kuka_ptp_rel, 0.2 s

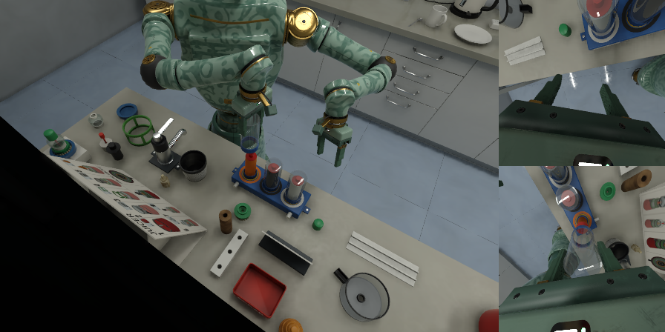R joints 101 -7 -71 74 139 -139 -94, 457 93 287, 0 1 -100, 74 -67 0, 57. L joints 59 69 -45 123 102 -114 -154, 471 350 176, 32 8 -94, -79 -52 -31, 72. Torso joints 286. Base. Camera 1021 99 898, -57 -1 -82, -5 100 3

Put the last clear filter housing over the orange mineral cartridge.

R: PTP_REL {A1 -0.12, A2 -1.67, A3 -0.15, A4 -2.07, A5 -0.37, A6 0.25, A7 -2.49}
R: GRIP(48.2)
L: PTP_REL {A1 0.02, A2 0.03, A3 0.04, A4 -0.08, A5 0.04, A6 0.05, A7 -0.12}
